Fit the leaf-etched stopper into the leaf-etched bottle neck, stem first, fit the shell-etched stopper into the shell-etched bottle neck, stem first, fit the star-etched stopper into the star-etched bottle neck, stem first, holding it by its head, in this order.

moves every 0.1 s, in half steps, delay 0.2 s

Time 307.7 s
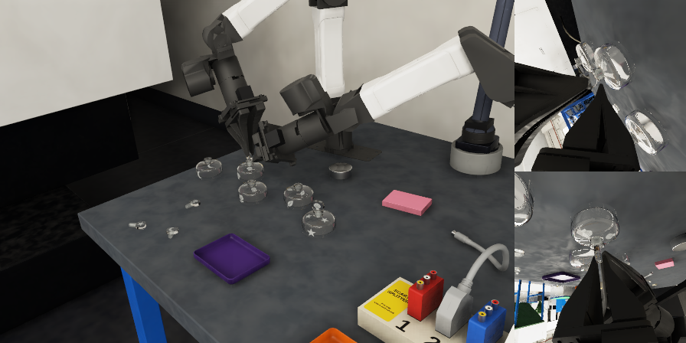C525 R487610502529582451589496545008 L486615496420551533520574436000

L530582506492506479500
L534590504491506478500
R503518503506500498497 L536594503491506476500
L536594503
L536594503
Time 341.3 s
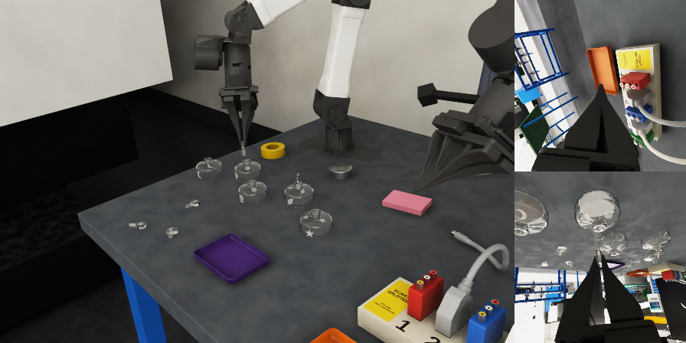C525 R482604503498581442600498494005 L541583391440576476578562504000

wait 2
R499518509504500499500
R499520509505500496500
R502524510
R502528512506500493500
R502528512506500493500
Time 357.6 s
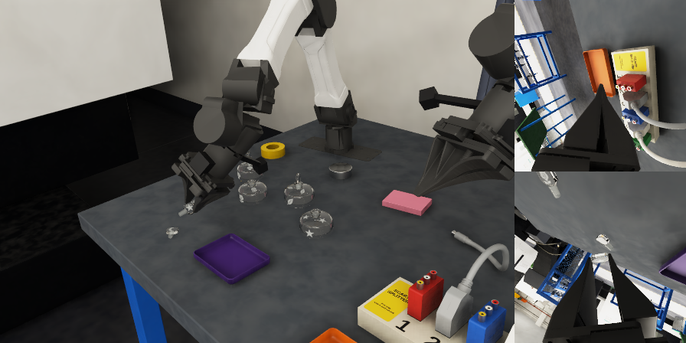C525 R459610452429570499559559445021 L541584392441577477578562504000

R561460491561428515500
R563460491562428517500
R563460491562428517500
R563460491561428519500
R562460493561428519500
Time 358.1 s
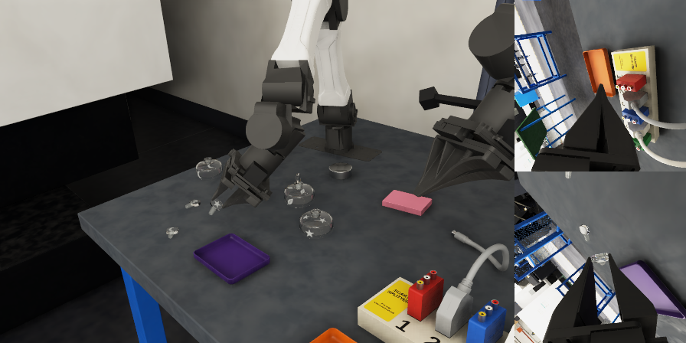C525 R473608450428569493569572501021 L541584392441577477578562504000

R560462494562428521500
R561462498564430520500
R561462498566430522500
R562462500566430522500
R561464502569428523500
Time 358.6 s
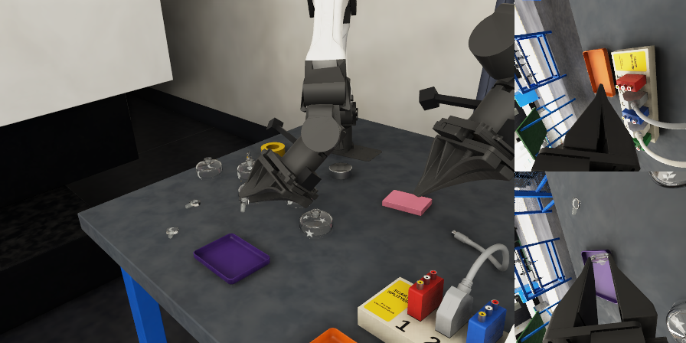C525 R484605449427567487556569546021 L541584392441577477578562504000

R562468504570428526500
R559470503568428527500
R563470502569428529500
R564470499567428530500
R563470497565430531500
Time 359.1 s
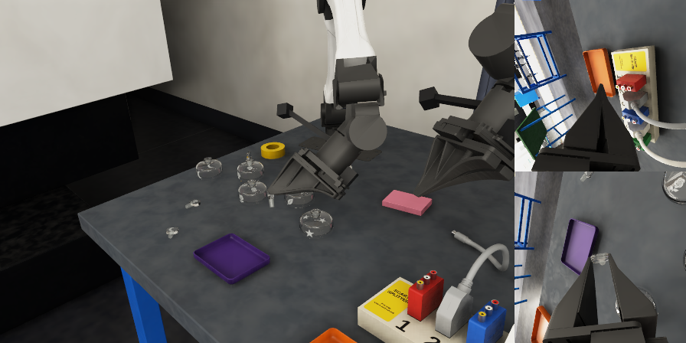C525 R496603447427566480523550583021 L541584392441577477578562504000

R560472494562432532500
R555476492553438531500
R551480489545444528500
R543484490537452524500
R535488491529460521500
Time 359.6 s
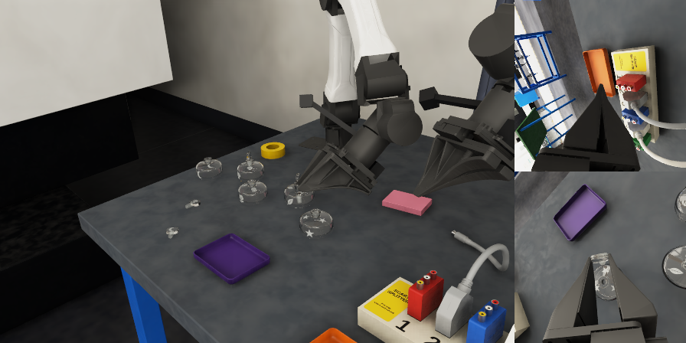C525 R509601446428563472479518596021 L541584392441577477578562504000

R523500493526468518500
R515512494521478515500
R509514496516484513500
R507512495
hold
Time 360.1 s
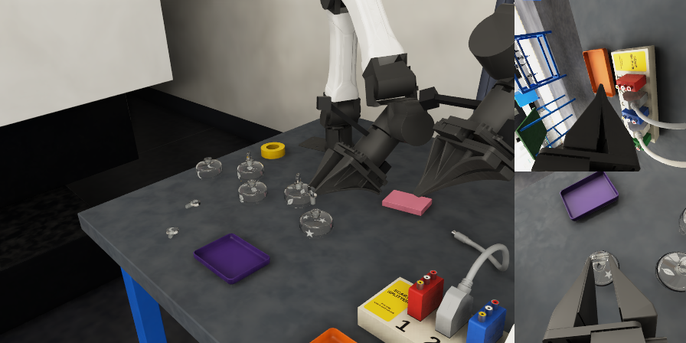C525 R513602445428563470462501592021 L541584392441577477578562504000

hold
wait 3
R501510502
R502514499504498505500
R506522498504498500500
R509530496506496498500
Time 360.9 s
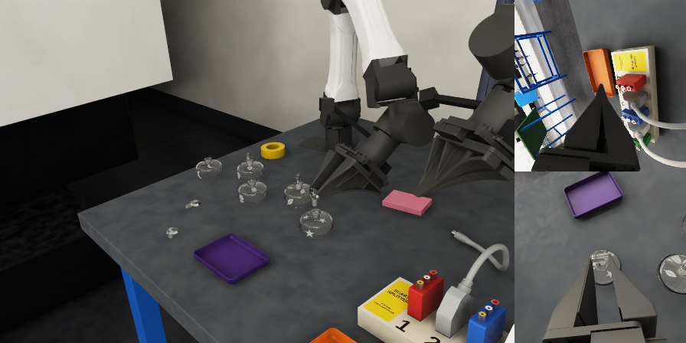C525 R514603444429562469460500592021 L541584392441577477579562504000

R511530496505496496500
R510526494
hold
hold
hold
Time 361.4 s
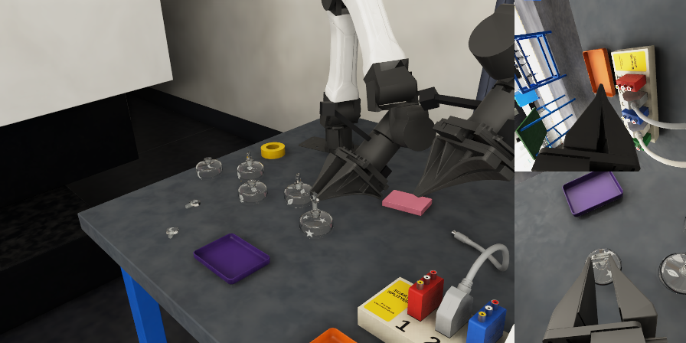C525 R514604444429563469460499592021 L541584392441577477579562504000

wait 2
R507518497
R504514499503498501500
R502512499502498506500
R501518502
R498524505505500507500
R492530507
R487534511502504506500
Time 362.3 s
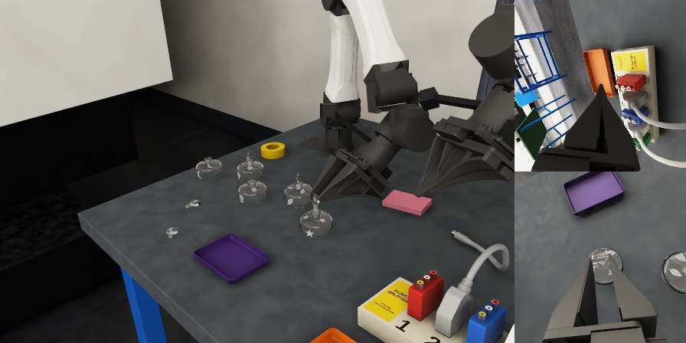C525 R514605443429563469460500592021 L541584392441577477579562504000

R488530509496502500500
R492522507489502494500
R495518504488500492500
R498522505492498490500
hold
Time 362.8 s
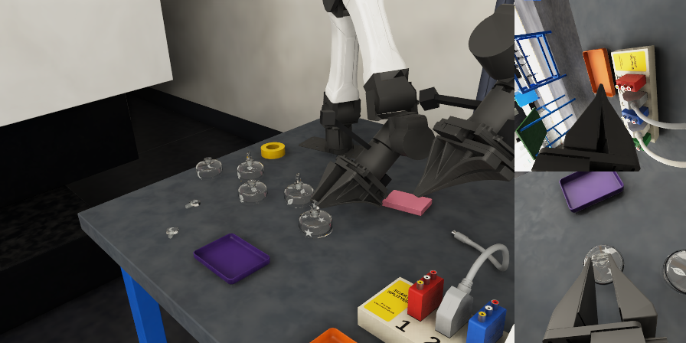C525 R513608444428562469460500592021 L541584392441577477579562504000

hold
hold
R504524505505500492508
R508530510510500494500
R515546518520502490500
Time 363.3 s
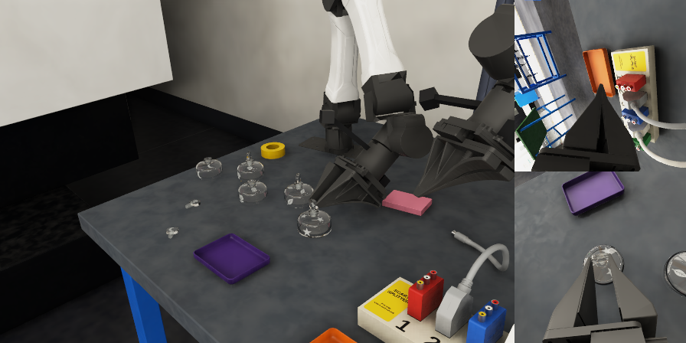C525 R513608444428560466460503592021 L541585392441577477579562504000

R521568526528504483500
R524588536534508476500
R526602546538512470500
R526604550539514468500
R526604550536516467500
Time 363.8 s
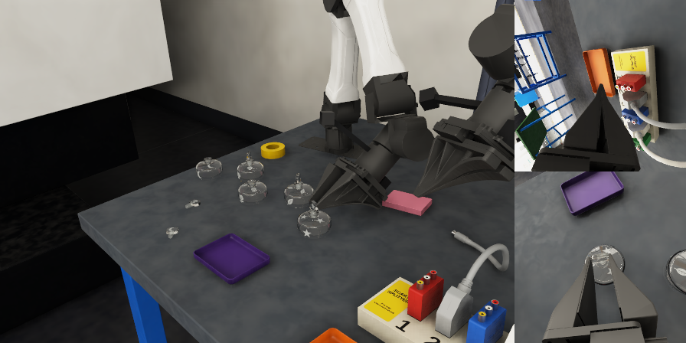C525 R513609443427561469463503593021 L541585392441577477579562504000

R523590543532514471500
R517570534524514478500
R511544524516510487500
R506516515507508497500
R501488508501506502500
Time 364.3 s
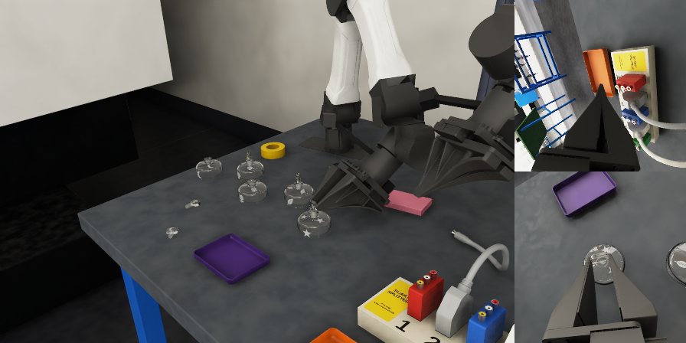C525 R513609443426562475470503595021 L541585392441577477579562504000

R498464505494504507500
R498458501491502505500
R499456496
hold
hold
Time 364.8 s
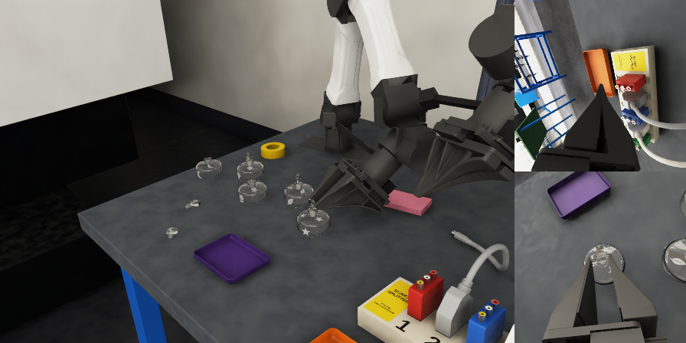C525 R513608444424561477473503596021 L541585392441577477579562504000

hold
hold
R499494503495500504504
R499516509500500504500
R500526511
R498530511501500504516
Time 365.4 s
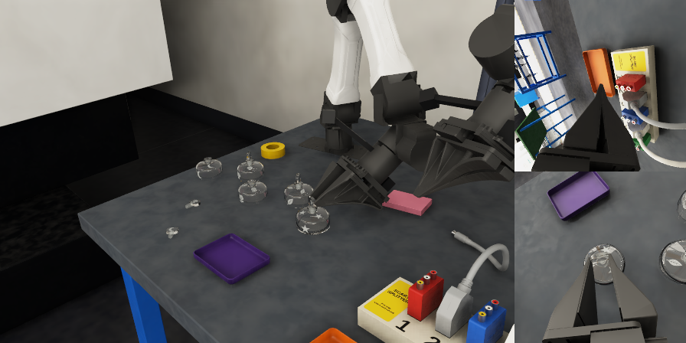C525 R513607445424561477473503596021 L541585392441577477579562504000

R498526507
R501520502501500502500
hold
hold
hold
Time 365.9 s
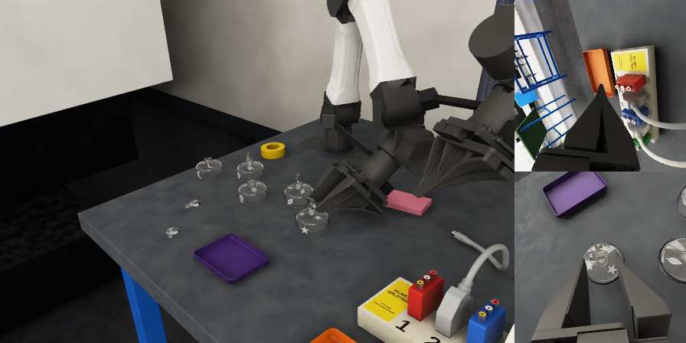C525 R513610445424561477473503596037 L541585392441577477579562504000

R503492501498500501500
R506474500496500501500
R511460502494500502500
R520444507
R530426516
R541410527
R551412544493502498500
R557420564496502495500
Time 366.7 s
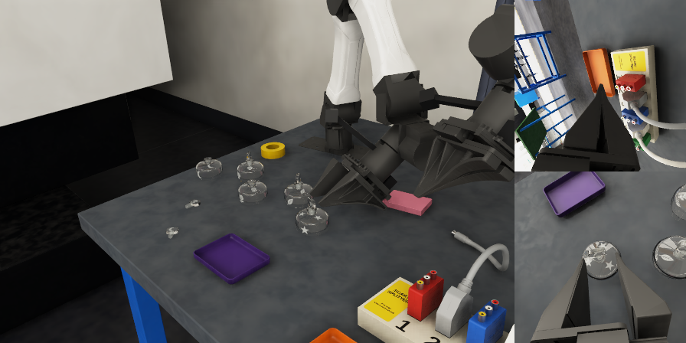C525 R515606447424561476472503596037 L541585392441577477579562504000

R554428573
R548436576
R538446565
R526456552
R516470537
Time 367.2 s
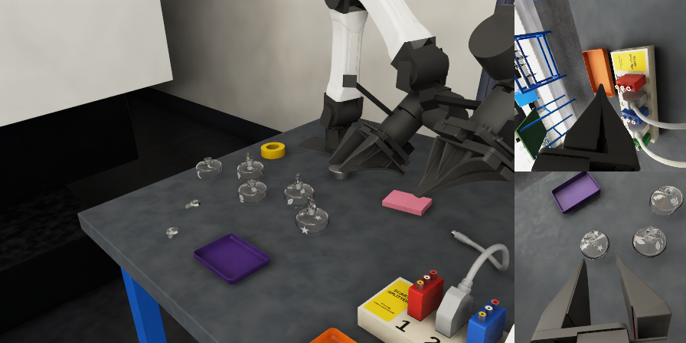C525 R525595455425561473470505595037 L541585392441577477579562504000

hold
R506484515
R505488509498504494500
R508488503
hold
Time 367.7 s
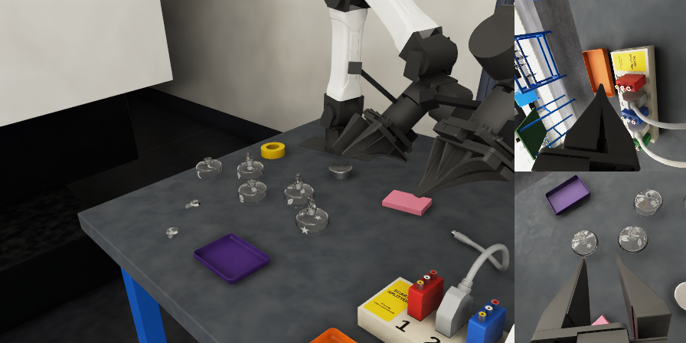C525 R527592461424560476472503596037 L541585392441577477579562504000

L498514501502504499536
hold
hold
hold
hold
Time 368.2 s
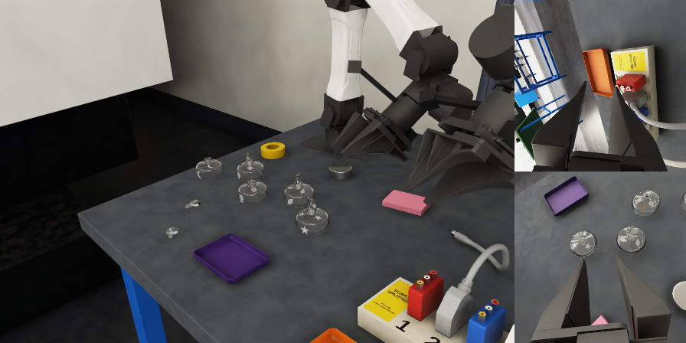C525 R527591461424561477473503596037 L541585392441577477579562504036

hold
hold
hold
hold
hold
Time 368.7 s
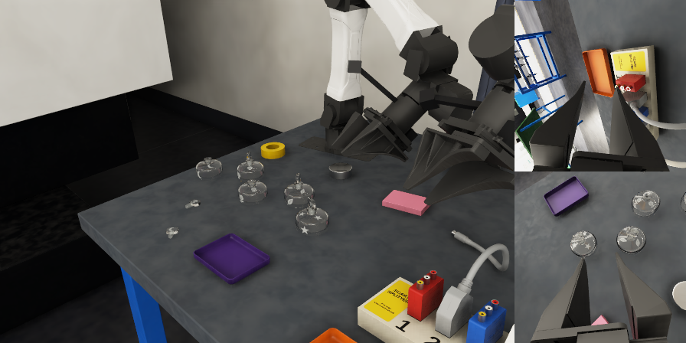C525 R527591461424561477473503596037 L541585392441577477579562504036

hold
hold
hold
hold
hold
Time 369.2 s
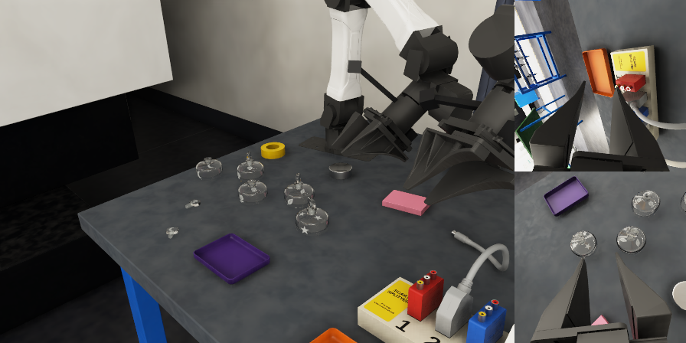C525 R527591461424561477473503596037 L541585392441577477579562504036

done
